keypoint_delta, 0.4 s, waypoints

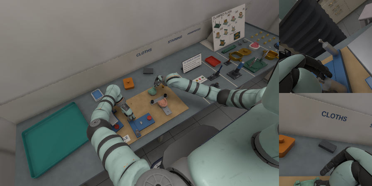R 55 722 597, -47 88 1, 1 0 100, 5, tips 13 27 104, 13 52 105, 6 37 62. L -125 754 367, 0 100 -1, -80 1 60, 23, tips 12 -21 104, 21 -57 105, 5 -57 104. Base. Camera 827, -6 80 59, 100 8 0

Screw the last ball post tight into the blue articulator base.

R500500499499499505499499496t500500500i500500500m500500500 L499500499489500464513501536t501500501i499499500m500499501 B500500500
